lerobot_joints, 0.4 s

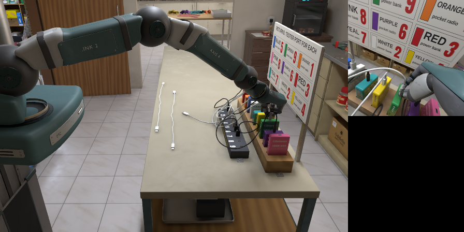R joints -28 72 54 7 33, 750 399 155, 5 40 -92, 100 3 7, 0, tips 14 37 125, 16 58 126, 7 45 62. Torso joints 800. Base. Camera 473 -588 639, -8 89 -45, 100 8 -1
{"j1.pos": -27.8, "j2.pos": 72.2, "j3.pos": 54.4, "j4.pos": 7.0, "j5.pos": 33.0, "grip.pos": 0, "thumb_x.pos": 14.5, "thumb_y.pos": 36.9, "thumb_z.pos": 124.6, "index_x.pos": 16.1, "index_y.pos": 57.6, "index_z.pos": 125.9, "middle_x.pos": 6.6, "middle_y.pos": 44.6, "middle_z.pos": 62.4, "t1.pos": 800.4, "forward.pos": 0.0, "left.pos": 0.0, "turn_left.pos": 0.0}

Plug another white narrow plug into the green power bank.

{"j1.pos": -27.8, "j2.pos": 74.2, "j3.pos": 50.7, "j4.pos": 10.1, "j5.pos": 32.3, "grip.pos": 0, "thumb_x.pos": 18.5, "thumb_y.pos": 67.6, "thumb_z.pos": 110.7, "index_x.pos": 21.7, "index_y.pos": 26.7, "index_z.pos": 110.8, "middle_x.pos": 6.6, "middle_y.pos": 44.1, "middle_z.pos": 63.2, "t1.pos": 800.1, "forward.pos": 0.0, "left.pos": 0.0, "turn_left.pos": 0.0}
